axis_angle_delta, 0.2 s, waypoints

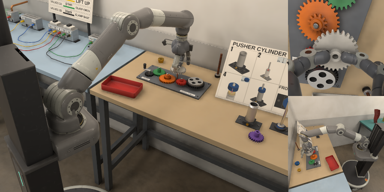R 776 106 75, 1 1 -100, 88 47 1, 17, tips 0 -22 157, 30 99 175, 0 18 160, -30 94 176. Base. Camera -278 -891 863, 52 64 -56, 78 -62 2

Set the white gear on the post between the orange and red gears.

position: 0.0 0.0 -1.2; rotation: -0.43 0.80 -0.41 0.3; gripper: 0.3; thumb: 0.0 0.3 -0.2; index: 0.0 0.0 0.0; middle: 0.0 -0.6 -0.3; ring: 0.0 0.0 0.0
base: 0.0 0.0 0.0
